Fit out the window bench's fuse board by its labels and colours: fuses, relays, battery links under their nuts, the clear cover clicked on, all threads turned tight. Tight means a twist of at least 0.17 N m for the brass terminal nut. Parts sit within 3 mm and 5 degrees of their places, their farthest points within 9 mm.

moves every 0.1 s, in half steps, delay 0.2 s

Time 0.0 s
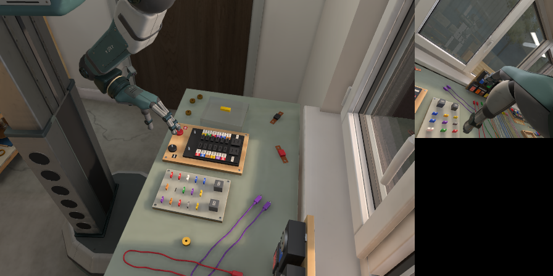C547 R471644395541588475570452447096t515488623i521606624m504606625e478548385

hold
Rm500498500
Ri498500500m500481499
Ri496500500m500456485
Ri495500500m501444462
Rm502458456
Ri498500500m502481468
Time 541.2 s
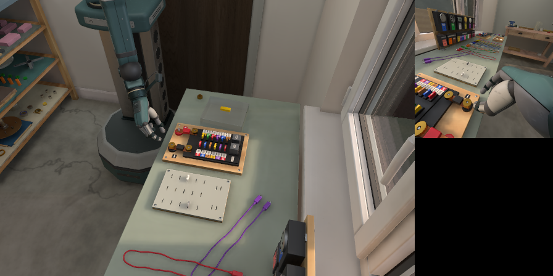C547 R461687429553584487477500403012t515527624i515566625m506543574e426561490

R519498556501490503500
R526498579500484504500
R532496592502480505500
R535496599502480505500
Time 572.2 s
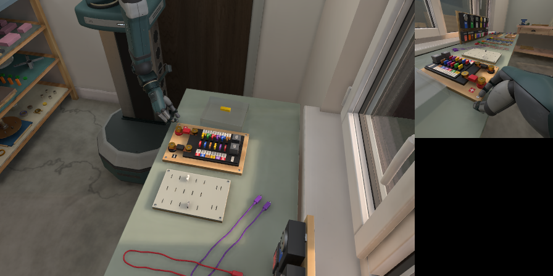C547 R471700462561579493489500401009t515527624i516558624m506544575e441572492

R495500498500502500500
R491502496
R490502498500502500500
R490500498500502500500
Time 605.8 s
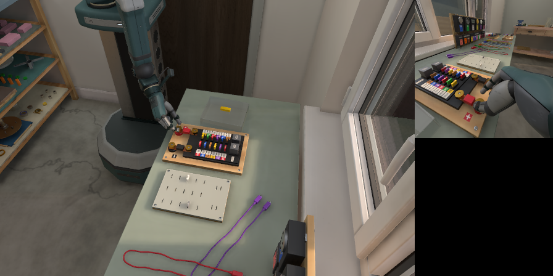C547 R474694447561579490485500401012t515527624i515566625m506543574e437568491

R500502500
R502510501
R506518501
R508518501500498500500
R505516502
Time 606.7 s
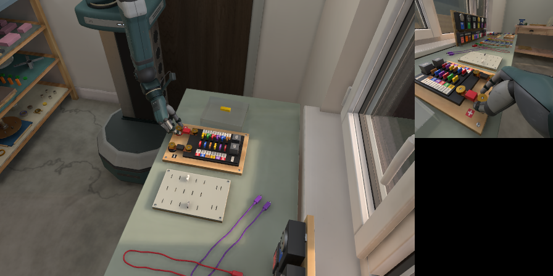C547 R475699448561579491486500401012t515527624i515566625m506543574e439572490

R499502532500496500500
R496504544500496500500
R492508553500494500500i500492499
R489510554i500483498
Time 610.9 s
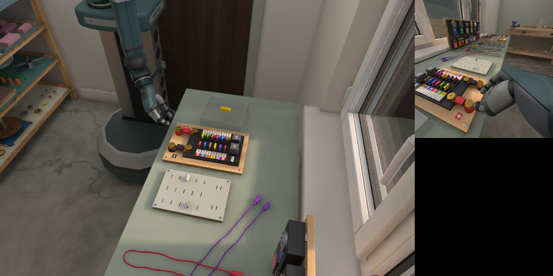C547 R465687449561579487480500402012t515527624i515566625m506543574e432561493

hold
R504486502501498503500t500487500i500513500
R512476503502494505500t500486500i500514500
R527478508501486512500
R542488514503476519500
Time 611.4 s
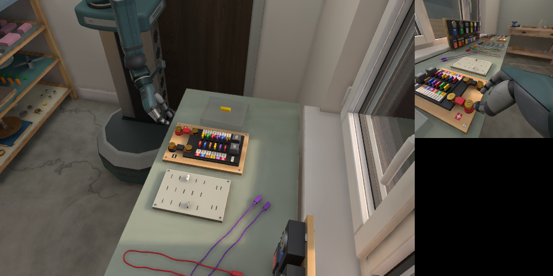C547 R466686449560579488480500402015t515525624i515568625m506543574e432559493

R550494515503472523500
R550496515500470524500
R547496516499470522500
R547496516499470522500
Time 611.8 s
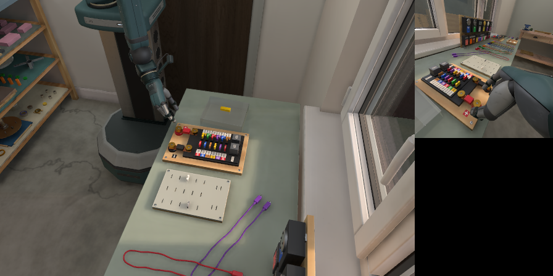C547 R474683452549587499498500400033t515514624i515580625m506543574e435553500

R549496517497468521500
R547498516496468520500
R543500517494468519500
R543498517495468517500
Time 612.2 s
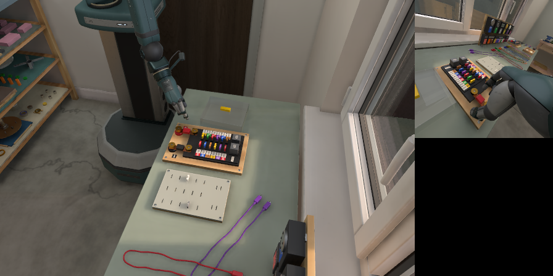C547 R482683456535593507518500402033t515513624i515580625m506543574e438552503

R543498517495468517500
R543498517493468516500
R543500517491468516500
R540500518491468516500
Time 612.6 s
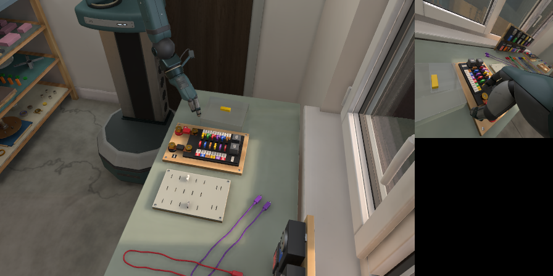C547 R491683459520598509541500409033t515513624i515580625m506543574e442552506

R540498518489468515500
R540498518488468512500
R539500519488468512500
R540500518488466512500
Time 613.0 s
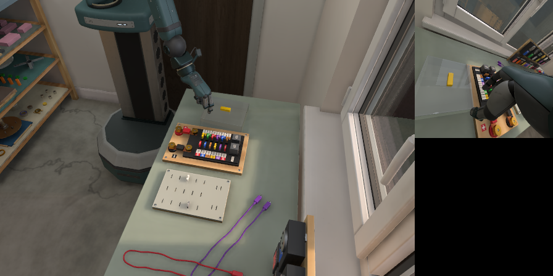C547 R499683462506600505562500421033t515513624i515580625m506543574e446553509

R539500519486466511500
R539498519484468511500
R537500521485468509500
R538500519485468509500
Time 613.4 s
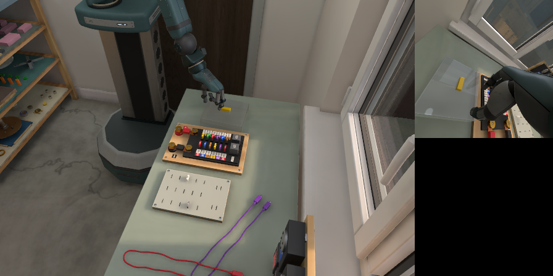C547 R507683465497600496579500439033t515513624i515580625m506543574e451554512

R539500519483468508500
R539500521484468506500
R530500517487476505500
R523500512490482502500
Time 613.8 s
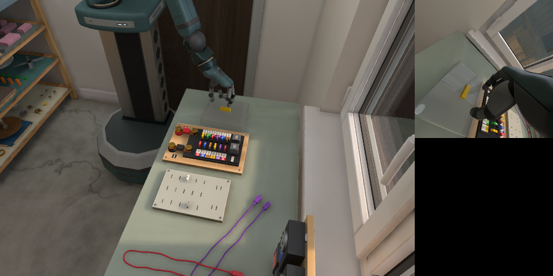C547 R515683469492598482592500460033t515513624i515580625m506543574e454556515

R512500507493490501500
hold
hold
hold
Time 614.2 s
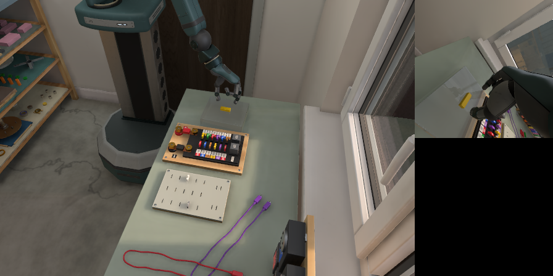C547 R520683471492596473596500473033t515513624i515580625m506543574e457557516

B498500498
B492500493
B489500490
hold
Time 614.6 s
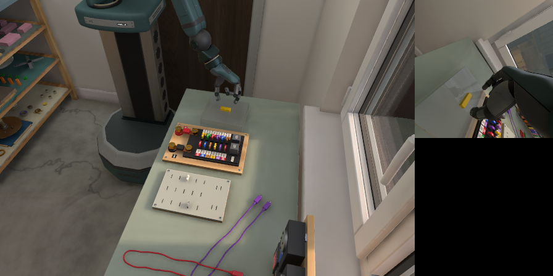C547 R520683471493596473596500473033t515513624i515580625m506543574e457557517

hold
hold
hold
R501498503500500500500
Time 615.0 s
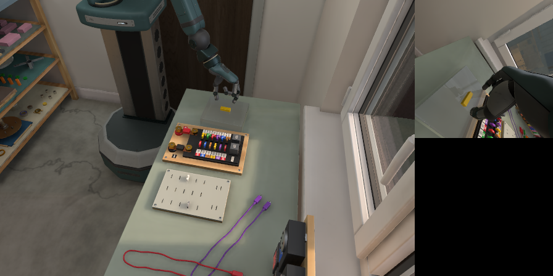C547 R519683471492596474596500471033t515513624i515580625m506543574e456557518

hold
hold
hold
R500512500
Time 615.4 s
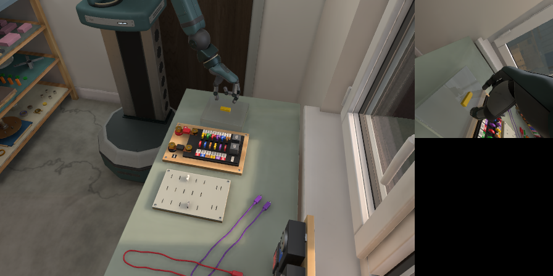C547 R519683472492596474596500472033t515513624i515580625m506543574e456557518

R502526501
R502540501
R502548501
R500540500
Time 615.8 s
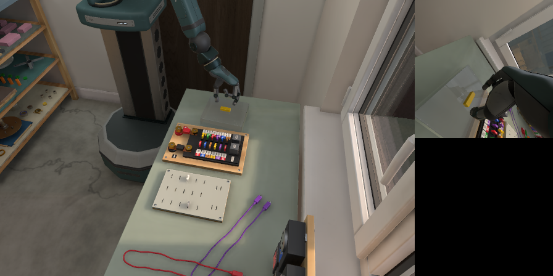C547 R519687472492596474596500472033t515513624i515580625m506543574e457559518

R500526500
R500510500
hold
hold
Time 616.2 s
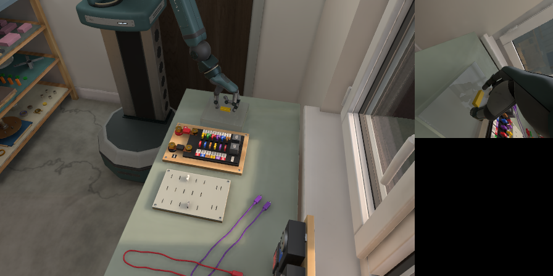C547 R519694472492596474596500472033t515513624i515580625m506543574e460565516

Rt500506500i500495500
hold
R498500499
Rt501504500i500496500
Rt500504500i500496500
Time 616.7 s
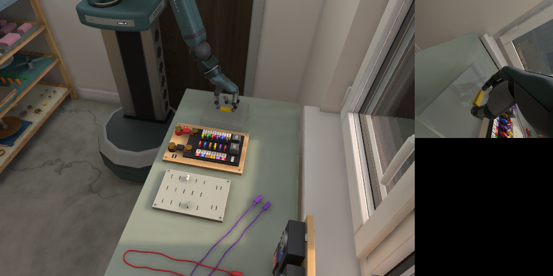C547 R519694472492596474596500472027t515517624i515576625m506543574e460565516

Ri500496500
Rt500504500i500496500
Rt500499500i500496500
Ri500499500
Rt501505499i501496499m500501499
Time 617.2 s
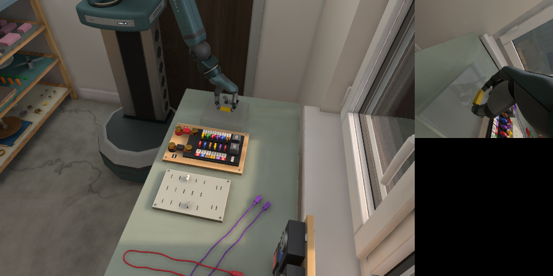C547 R519694472492596474596500472024t515519624i515572625m506543574e460565516

Rt501511498i501492498m500500497
Rt501514498i501488498
Rm500500497
R500498500t501515497i501486497m500500497
R500490500m500500497
R500478500t501509498i501491498m500500497
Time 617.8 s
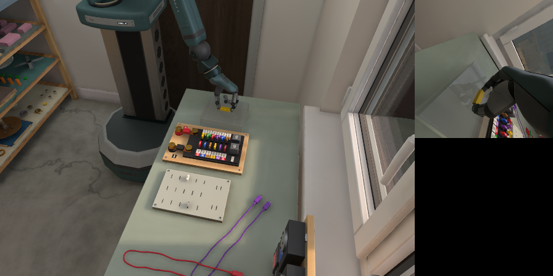C547 R519694472492596474596500472021t515521624i515571625m506543571e460565516

R500450500t501506499i502493499m500500497
R500428504500498500500m500500497
R509424524500494500500t500509498i501491498m500500497
R518434543500492500500t501511498i501489498m500500497
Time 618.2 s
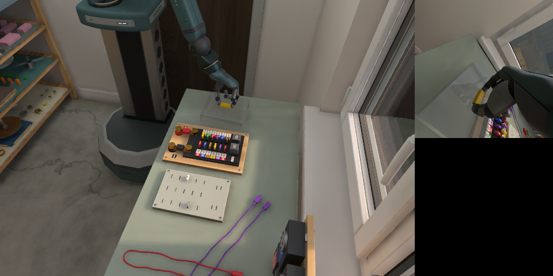C547 R519687472492596474596500472021t515521624i515571625m506543567e458561517

R520460544500492500500t501513497i501488497m500501498
R515486535500492500500t501515497i502486497
R509500519t501517496i502484496m500501499
Ri502483496
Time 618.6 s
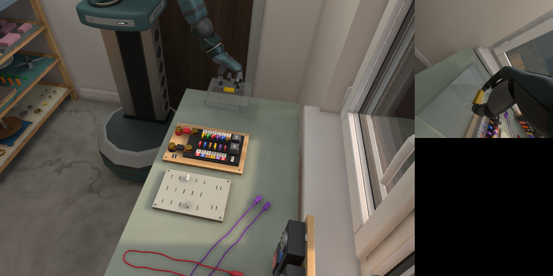C547 R523675480494596473597500477021t515521624i516571625m506544564e455551524

hold
hold
B503500500
B513500500
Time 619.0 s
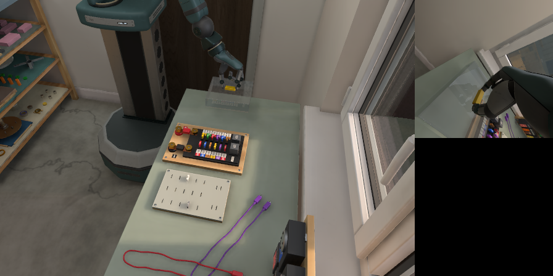C547 R523676481494596473598500478021t515522624i516571625m506545563e456551525

B527500500
B540500501
B551500501
B558500501
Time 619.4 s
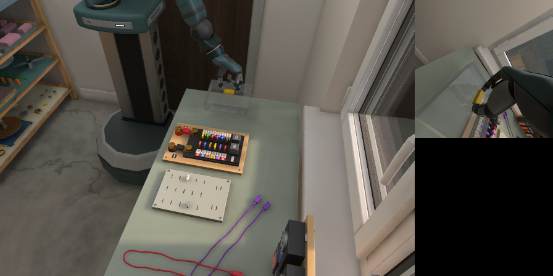C547 R521675473494596473598500478021t515522624i516571625m506545563e455551519

R500498500 B562500501
B561500501
B558500501
B551500501
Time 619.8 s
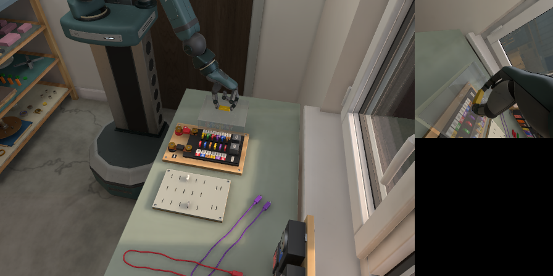C547 R516675449494596473598500478021t515522624i516571625m506545563e449551496

B540500500
B528500500
B514500500
hold
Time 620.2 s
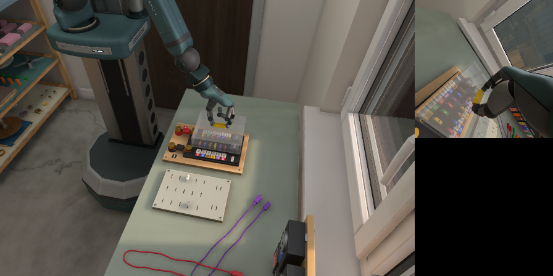C547 R512676429494596473598500478021t515522624i516571625m506545563e445551475

hold
hold
R499500497
hold
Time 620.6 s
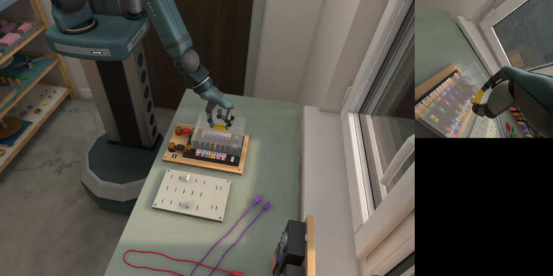C547 R512675428494596473598500479021t515522624i516571625m506545563e444551471

hold
R502510505501502498500
R503522508503502497500
R503534508
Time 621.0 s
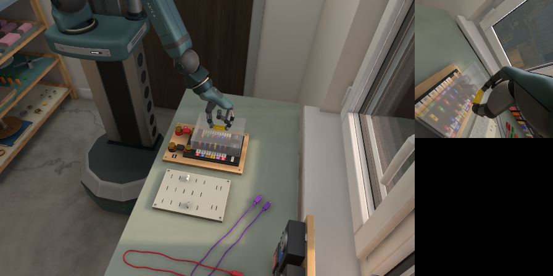C547 R512676428494596473598500478021t515522624i516571625m506545563e444551471

R501540503
R500536500t502517497
R500522500
R499510502
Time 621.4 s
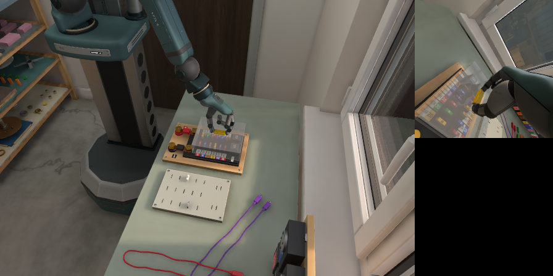C547 R512683429495596474597499477021t515522624i516571625m506545563e447556470

hold
hold
hold
R498502499500500500500
R496506498
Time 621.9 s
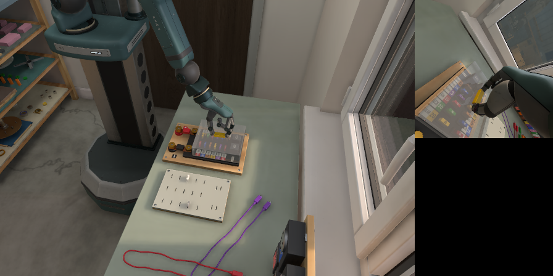C547 R512686429495596474597499477021t515522624i516571625m506545563e448558469

R498508499499500502500
R500506500
R500506500
R500506500500500500500
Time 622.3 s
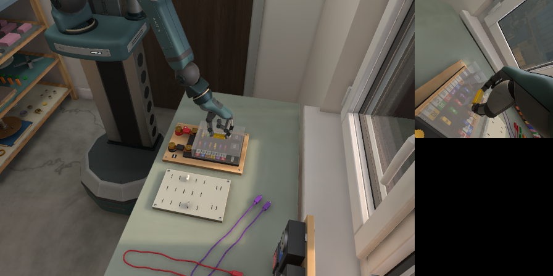C547 R512687429494596474597500478021t515522624i516571625m506545563e448559469

hold
hold
R497508501t503528491i503474491
R497512501t505538485i505464485
R497518503t505539485i505463484
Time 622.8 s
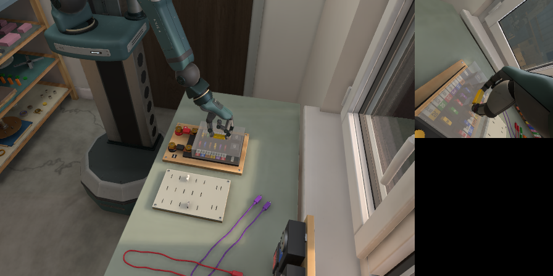C547 R512688429494596474597500478021t515522624i516571625m506545563e449559469

R495522502t505540484i506461483
R495526502t505540484
R495532502
R492536503
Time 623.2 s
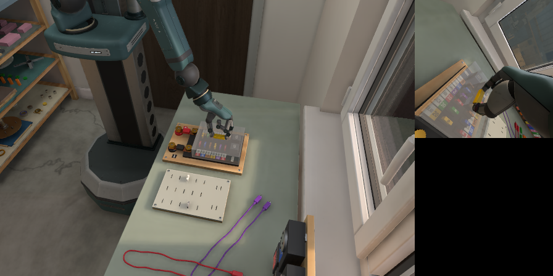C547 R512688429495596474597499478020t514523624i515571625m506545563e449560469

R492538503
hold
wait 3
R496530500
R496522498
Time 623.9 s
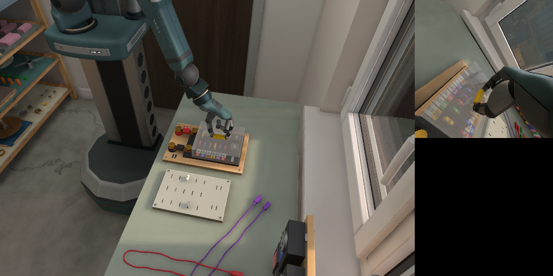C547 R511688429495596474597499478019t514524624i515572625m506545563e449560469

R499514497
R501504498
R502498496
R502494496
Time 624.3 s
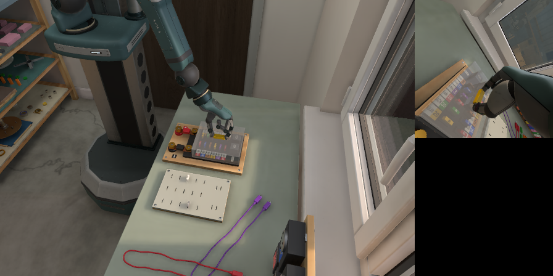C547 R512688429494596474597500478019t514523624i515571625m506545563e449560469

hold
hold
R501496498
R501498498
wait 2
Rt502521494i503479494
